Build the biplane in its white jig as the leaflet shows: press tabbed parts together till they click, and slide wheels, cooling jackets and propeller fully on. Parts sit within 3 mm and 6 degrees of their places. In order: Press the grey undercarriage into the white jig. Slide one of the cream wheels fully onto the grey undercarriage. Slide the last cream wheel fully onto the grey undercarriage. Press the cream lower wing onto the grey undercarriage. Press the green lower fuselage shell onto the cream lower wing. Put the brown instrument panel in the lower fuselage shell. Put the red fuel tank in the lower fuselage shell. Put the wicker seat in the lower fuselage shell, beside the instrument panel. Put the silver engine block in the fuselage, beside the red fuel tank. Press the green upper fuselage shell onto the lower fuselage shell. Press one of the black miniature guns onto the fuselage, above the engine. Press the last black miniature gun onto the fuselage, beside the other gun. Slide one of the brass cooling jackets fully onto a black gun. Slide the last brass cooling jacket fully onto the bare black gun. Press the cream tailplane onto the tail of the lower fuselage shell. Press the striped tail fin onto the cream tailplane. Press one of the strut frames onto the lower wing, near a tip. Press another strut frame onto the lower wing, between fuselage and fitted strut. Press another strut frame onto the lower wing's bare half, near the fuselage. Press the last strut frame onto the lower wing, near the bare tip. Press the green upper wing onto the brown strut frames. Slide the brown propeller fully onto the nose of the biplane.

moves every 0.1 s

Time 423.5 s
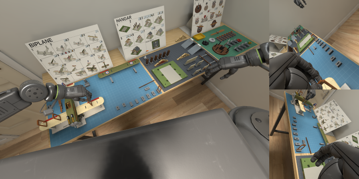C561 R594594319500600500405500530050t513508604i520570605m505570605r492534555l482533550e624538242 L434616297509600504409510460000t513468603i520455605m506456605r492465547l482465543e369559229 E488562

L456506487
L473512493500501500500
L488511497
hold
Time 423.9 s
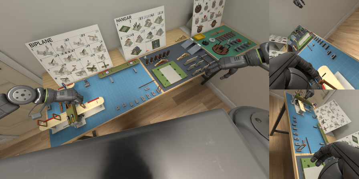C561 R594594319500600500405500530050t513508604i520570605m505570605r492534555l482533550e624538242 L425619294509599504409510461000t513468603i520455605m506456605r492465547l482465543e369555222 E488562

hold
hold
hold
L500502498501499499500
L501504499501498498500
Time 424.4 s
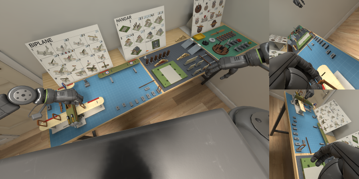C561 R594594319500600500405501530050t513508604i520570605m505570605r492534555l482533550e624538242 L425619294509599504409510461000t513468603i520455605m506456605r492465547l482465543e369555222 E488562

L500504499501498498500
L500503499
L500502499t500493498m499506497r499499500
L500503499
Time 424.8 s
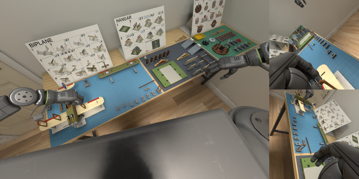C561 R594594319500600500405501530050t513508604i520570605m505570605r492534555l482533550e624538242 L425620294511599505409512459000t513468603i520455605m506456605r492464547l482465543e369555222 E488562

L500503499
L500504499
hold
hold
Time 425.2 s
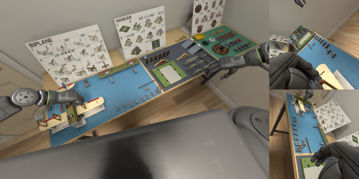C561 R594594319500600500405501530050t513508604i520570605m505570605r492534555l482533550e624538242 L425622294511599505409512459000t513469604i520455605m505457605r491464547l482465543e369556222 E488562

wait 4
L501500499
hold
hold
hold
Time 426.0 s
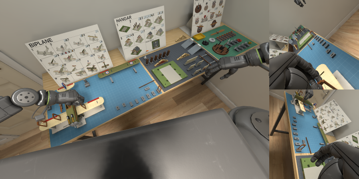C561 R594594319500600500405501530050t513508604i520570605m505570605r492534555l482533550e624538242 L426622294511599505409512459000t513469604i520455605m505457605r491464547l482465543e369556222 E488562

Lt500487496i499505498m499506497
Lt502475489i497511495m499512493r500500501l500500501
Lt505464478i496518490m498518488
Lt505464477i496519489m499519487
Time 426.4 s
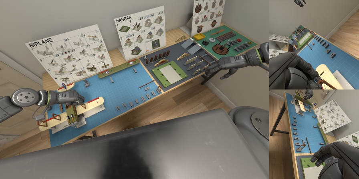C561 R594594319500600500405501530050t513508604i520570605m505570605r492534555l482533550e624538242 L426622294511599505409512459000t512466604i518455605m504456605r491464548l482465543e369556222 E488562

L500500499500501500500i496521489m499520487r500500499
L500500499500502500500i496520489m498520486l500500499
hold
L500502499
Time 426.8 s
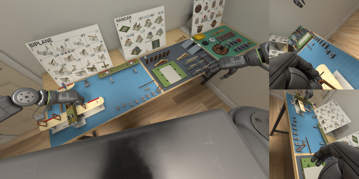C561 R594594319500600500405500530050t513508604i520570605m505570605r492534555l482533550e624538242 L426622294511599505409512461000t513466603i520456605m505456605r491464547l481465543e369556223 E488562

L500503499500501500500
L500504499
L500505499
L499506499
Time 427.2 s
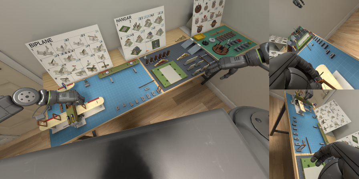C561 R594594319500600500405500530050t513508604i520570605m505570605r492534555l482533550e624538242 L426622294511599505409512461000t513466603i520456605m505456605r491464547l481465543e369557223 E488562

L499508499
L499509499
hold
hold
Lt506464476m498519487
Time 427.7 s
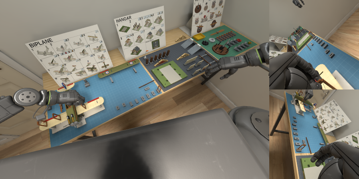C561 R594594319500600500405500530050t513508604i520570605m505570605r492534555l482533550e624538243 L426623295511599505409512461000t513466603i519456605m505456605r491464547l481465543e369557223 E488562

hold
L499505500
L499503500
L499502499
L500500499
L500498499
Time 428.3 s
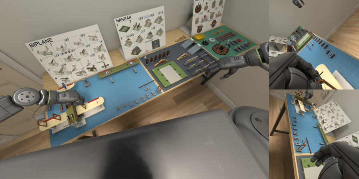C561 R594594319500600500405500530050t513508604i520570605m505570605r492534555l482533550e624538242 L426622294511599505408512461000t513466603i519456605m505456605r491464547l481465543e369557223 E488562

L500497500
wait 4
Lt503478489i498511495m499511494
L500500499t500498500i500501500m500501500
Lt500501500i500499500m500499500
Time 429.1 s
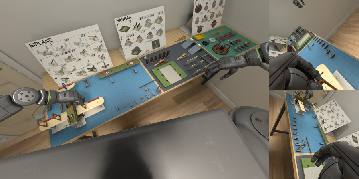C561 R594593319500600500405501530050t513508604i520570605m505570605r492534555l482533550e624538242 L426622294511599505409512461000t514467604i521455605m505456605r491464547l481465543e369556223 E488562

L500499499t500501500i499499500m500499500
L500493499t500501499i500498499m500498499
L502486499t500501499i500497499m500497499
L508479501t500505500i500494500m500493500r500501502l500500501
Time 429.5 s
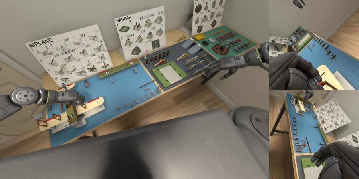C561 R594594319500600500405501530050t513508604i520570605m505570605r492534555l482533550e624538242 L426620294511599505409512461004t513470604i520453605m505454605r491464547l481465543e369556222 E488562

L517476504r500501503l501501504
L536484510499499501500t500503501r500503504l501501503
L555494516499499502500r500501505l501501505e504524541
L569503520499498502500i500499500e510533557
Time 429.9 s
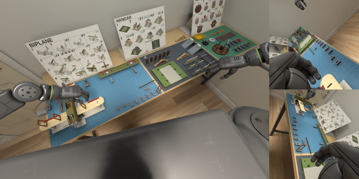C561 R594593319500600500405501530050t513508604i520570605m505570605r492534555l482533550e624538243 L435615297510599504409511461014t513474604i520448605m505448605r491467552l482467546e369559228 E488562

L575506522r500499503l500501503
L577507523500498502500t499500500r500500502
L578507522l500500501
L578508522500498502500
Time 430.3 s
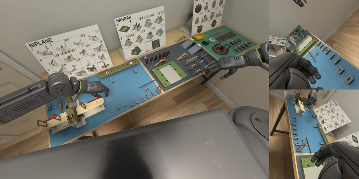C561 R594594319500600500405501530050t513508604i520570605m505570605r492534555l482533550e624538242 L456617304508600503409508459014t513474605i520447605m505448605r491466555l482467549e376571250 E488562

L578508522
L578508522500498502500
L578508522
L578508522500498502500
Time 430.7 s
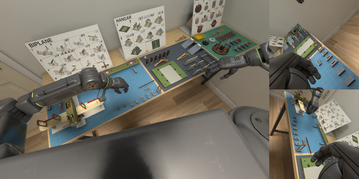C561 R594594318500600500405501530050t513508604i520570605m505570605r492534555l482533550e624538242 L481620311505600502410505458014t512474605i520447605m505448605r491466555l482467550e393582270 E488562

L577509522500498502500
L577509522501498502500e573512542
L577508522501498502500
L577508521
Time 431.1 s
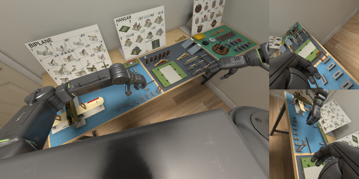C561 R594594318500600500405501530050t513508604i520570605m505570605r492534555l482533550e624538242 L505623319503600501410503456014t512474605i520447605m505448605r491466555l482467550e416587285 E488562

L576508521500498502500
L570508519e573494519
L561507516500499501500e563485517
L545505512e547485512
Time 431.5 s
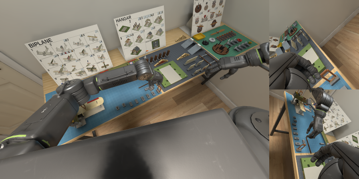C561 R593594318500600500405501530050t513508604i520570605m505570605r492534555l482533550e624538242 L529626326500600500411500454014t512474605i520447605m505448605r491466555l482467550e439586292 E488562

L530503508501499500500
L516501504
hold
L502500500
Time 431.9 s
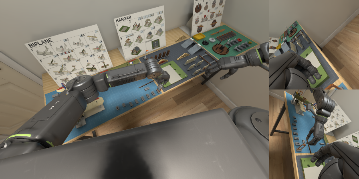C561 R593594318500600500405501530050t513508604i520570605m505570605r492534555l482533550e623538242 L539627329500600500411500454014t512474605i520447605m505448605r491466555l482467550e447583294 E488562

hold
hold
hold
L499501499
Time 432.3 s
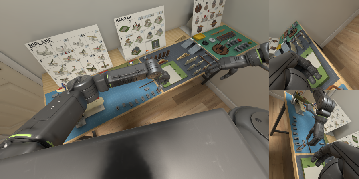C561 R593594318500600500405500530050t513508604i520570605m505570605r492534555l482533550e624538242 L539627329500600501411500454014t512474605i520447605m505448605r491466555l482467550e447583294 E488562

L499503499
L499504499
L499505499
L499507498
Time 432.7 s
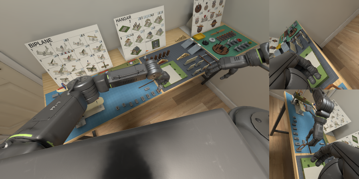C561 R593594318500600500405500530050t513508604i520570605m505570605r492534555l482533550e624538242 L539628329500600501411500454014t512474605i520447605m505448605r491466555l482467550e448584294 E488562

L499510498500499500500
L499514498
L499518499
L499518499500500500500
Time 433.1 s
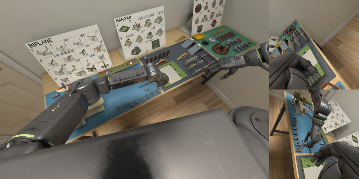C561 R593594318500600500405500530050t513508604i520570605m505570605r492534555l482533550e624538242 L539633329500600500412500453014t512474605i520447605m505448605r491466555l482467550e448586293 E488562

L499515499
L499509499
hold
L499501499
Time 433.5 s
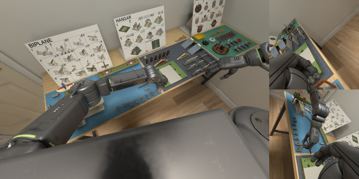C561 R593594318500600500405500530050t513508604i520570605m505570605r492534555l482533550e624538242 L539637329500600500412500453014t512474605i520447605m505448605r491466555l482467550e449587292 E488562

hold
hold
Lt500497500i500502500m500503500
Lt500494500i500504500m500505500
Li500504500m500505500
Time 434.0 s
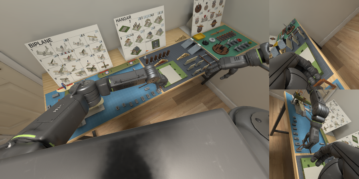C561 R593594318500600500405500530050t513508604i520570605m505570605r492534555l482533550e624538242 L539637329500600500412500453010t512472605i520449605m505450605r491466555l482467550e449587291 E488562

Lt500495500i500505500m500505500
Lt500495500i500505500m500505500
Lt500495500i500505500m500505500
Lt500500499i500505500m500500499
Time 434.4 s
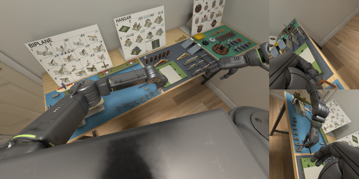C561 R593594318500600500405500530050t513508604i520570605m505570605r492534555l482533550e624538242 L539637329500600500412500453001t512468606i520454606m505455606r491466555l482467550e449587292 E488562

Lt501493497i499502499m500503498
Lt501488495i499503498m500504497r500500498l501500498
Lt502486496m500506498
Lt501488496i499504498r500500497
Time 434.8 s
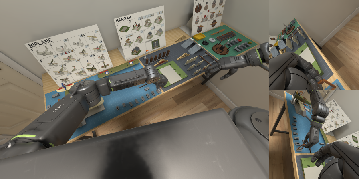C561 R593594318500600500405500530050t513508604i520570605m505570605r492534555l482533550e624538242 L539637329500600500412500453000t513467604i520454605m506454605r492466554l482467548e449587291 E488562

Lm499506497l501500498
Li498505498r500500498
L499495499r500500498l500500498
L499490499
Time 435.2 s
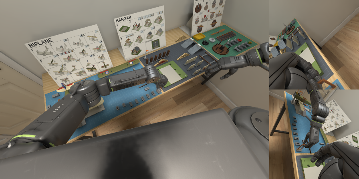C561 R593594318500600500405500530050t513508604i520570605m505570605r492534555l482533550e624538242 L539636329500600500412500453000t512467605i519454605m505455605r492466551l482467546e449587291 E488562

L499482499r500500498l500500498
L500476498
L500475498r500499498l500499498
L499479498
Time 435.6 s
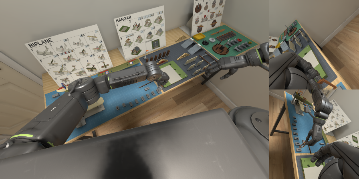C561 R593594318500600500405500530050t513508604i520570605m505570605r492534555l482533550e624538242 L539629329500600500412500453000t512467604i519454605m505455605r492466549l482466544e448585293 E488562

L499485499
hold
Lr500499499l500499499
hold
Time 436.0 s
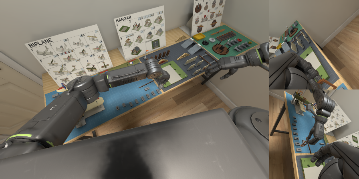C561 R593594318500600500405500530050t513508604i520570605m505570605r492534555l482533550e624538242 L539627329500600500412500453000t513467604i519454605m505455605r492465548l482465543e447584294 E488562

hold
L494499497
L486498495e486497502
L472496491e470494503
L458494488500501500500e456493501
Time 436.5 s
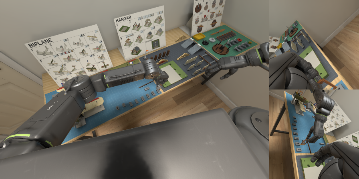C561 R593594318500600500405500530050t513508604i520570605m505570605r492534555l482533550e623538242 L536626328500600501412500453000t513467604i519454605m505455605r492465547l482465543e443583294 E488562

L442492484500502499500
L431491481
L424490478500502500500
L421490477500502500500
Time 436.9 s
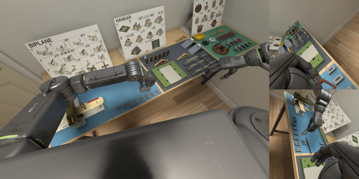C561 R593594318500600500405500530050t513508604i520570605m505570605r492534555l482533550e624538242 L519624324501600501411501454000t513467604i519454605m505455605r492465547l482465543e423582291 E488562

L420490477
L420490477500502500500e427483463
L419490477
L419490477499502500500
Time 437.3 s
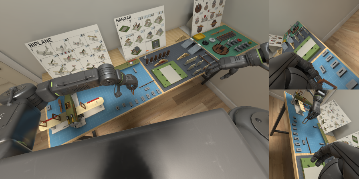C561 R594593318500600500405500530050t513508604i520570605m505570605r492534555l482533550e624538242 L491620316502600502410502456000t513466604i519454605m505455605r492465547l482465543e399578279 E488562

L419490477499502500500
L420490477499502500500
L420490477500502500500
L421490477500502500500
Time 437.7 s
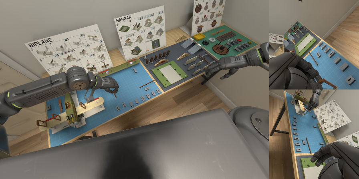C561 R594593318500600500405500530050t513508604i520570605m505570605r492534555l482533550e624538242 L466617309502600502409503458000t513466604i519454605m505455605r492465547l482465543e380570260 E488562

L425492478500502500500t500490496r500499499
L433496481500502500500
L451504486
L471511492
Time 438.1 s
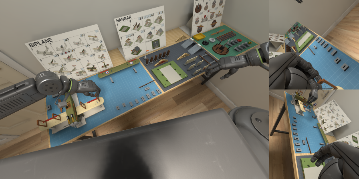C561 R594593319500600500405500530050t513508604i520570605m505570605r492534555l482533550e624538242 L444616303502600503409503460000t512467604i519454605m505455605r492464547l482465543e371562241 E488562

L486511496
hold
hold
hold
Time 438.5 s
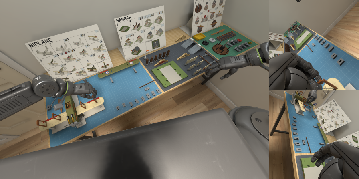C561 R594593319500600500405500530050t513508604i520570605m505570605r492534555l482533550e624538242 L441619302502600502408503460000t512467604i519454605m505455605r492464547l482465543e371561239 E488562

hold
hold
L499502499500499499500
L499503499501498498500
L499503499
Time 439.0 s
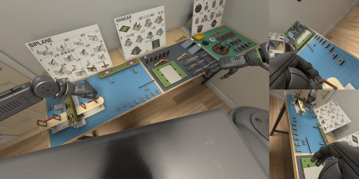C561 R594593319500600500405500530050t513508604i520570605m505570605r492534555l482533550e624538242 L441619302503600503409504459000t512467604i519454605m505455605r492464547l482465543e371561238 E488562

L499502499501499498500
L500502499
L500503499
L500504499
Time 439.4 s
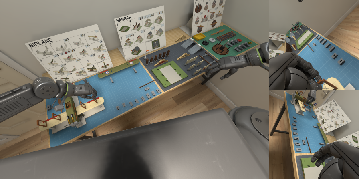C561 R594593319500600500405500530050t513508604i520570605m505570605r492534555l482533550e624538242 L441620302505600503409506458000t512467604i519454605m505455605r492464547l482465543e371562238 E488562

L500504499
L500503499
hold
hold
hold
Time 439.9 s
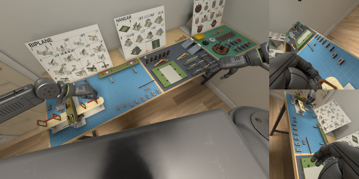C561 R594593319500600500405500530050t513508604i520570605m505570605r492534555l482533550e624538242 L441621302505600503409506458000t512467604i519454605m505455605r492464547l482465543e371562238 E488562

Lt501486495i499507497m499507496r500500501l500500501
Lt503474487i498513494m499513492
Lt506462476i496519490m499519488
Lt506462475m499519488
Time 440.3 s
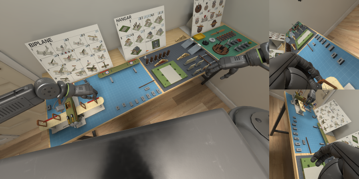C561 R594593319500600500405500530050t513508604i520570605m505570605r492534555l482533550e624538242 L441621302505600503409506458000t512466604i521455605m504455605r492464548l481465543e371562238 E488562

hold
L499500499i495519490m499520487r499500499
L499501499l500500499
L499502499
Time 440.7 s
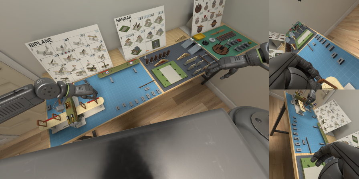C561 R594593319500600500405500530050t513508604i520570605m505570605r492534555l482533550e624538242 L441622302505600503409506458000t512465604i520455605m505455605r491464547l481465543e371562238 E488562

L500503499
L500503499
L499504499
L499506499
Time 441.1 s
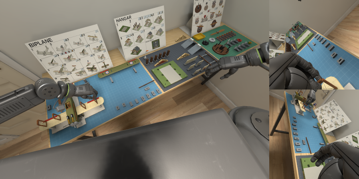C561 R594593319500600500405500530050t513508604i520570605m505570605r492534555l482533550e624538242 L441622303505600503409506458000t512465604i520455605m505455605r491464547l481465543e371563238 E488562

L499507499
L499508499
L499508499
hold
hold
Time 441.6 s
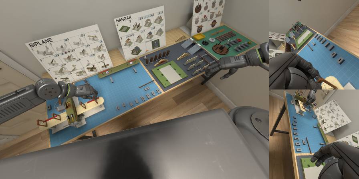C561 R594593319500600500405500530050t513508604i520570605m505570605r492534555l482533550e624538243 L441623303505600504409506458000t512465604i520455605m505455605r491464547l481465543e371563238 E488562

L499505499
L499503499
L499501499
L499499499
L499498499
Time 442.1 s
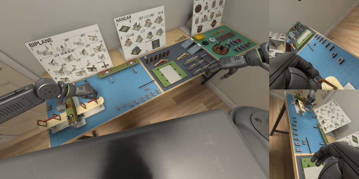C561 R594593319500600500405500530050t513508604i520570605m505570605r492534555l482533550e624538242 L441622303505600503409506458000t512465604i520455605m505455605r491464547l481465543e371563238 E488562

L499497499i495520489
L500497499
hold
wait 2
L500498499
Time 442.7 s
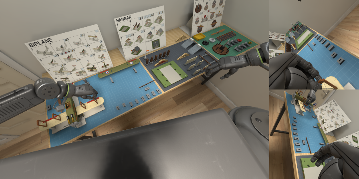C561 R594593319500600500405501530050t513508604i520570605m505570605r492534555l482533550e624538242 L441622302505600503409506458000t512465604i520455605m505455605r491464547l481465543e371562238 E488562

R498500500t500497500i500504500m500504500 Lt503474486i497514493m499514492
R494502502500501500500t500493500i500507500m500507500 L500499499t501493498i499503499m500503499
R486505506500503500500 Lt500501500i499499500m500499500
R473510512500505500500i500504500 Lt499501500i498498500m500498500
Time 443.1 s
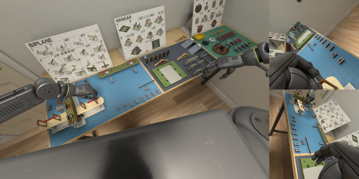C561 R592594319500600499405501531061t512502604i520576605m505576605r492534555l482533550e624538243 L441622302505600503409506458001t513467605i521454605m505454606r491464547l481465543e371562238 E488562

R459514519500507500500 L499498499t499501499i499498499m500498499
R445519526501509500500 L499493499t500501500i500498500m500498500e499493501
R435523530501511500500 L498486499t500506499i499494500m500495500r500500501l500500501e498490499
R430525532501512501500 L494476496500499500500t500506500r501503503l501502504e497486493
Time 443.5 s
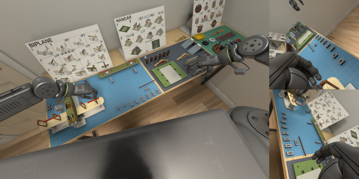C561 R574601328501600499409502541064t512501604i520578605m505577605r492534555l482533550e625540253 L440619302505600503409506458009t512471604i520449605m505450605r491464547l481465543e370561238 E488562

R427525533501513501500 L485470491499498500500t500504500i499497500r500502505l501501503
R426524533501513501500 L468470483499496501500r500501503l501501505
R425524534502513501500 L452475475499494501500m500499500r500500502
R425525534502513501500 L440478470499492501500r500500502l500501503
